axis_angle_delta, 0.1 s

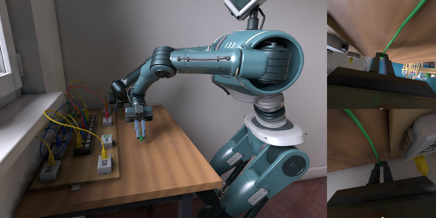R 612 -331 795, 16 -74 -65, 98 22 0, 11. L 444 78 796, -15 75 -64, -98 -20 -1, 11. Base. Camera 342 861 1155, 2 -95 -30, -100 -2 0

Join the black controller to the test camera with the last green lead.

right position: -0.3 1.2 3.4; rotation: 0.72 -0.38 -0.58 7.7; gripper: 0.0
left position: 0.2 -0.5 3.1; rotation: -0.78 -0.49 0.39 6.3; gripper: 0.0
base: 0.0 0.0 0.0
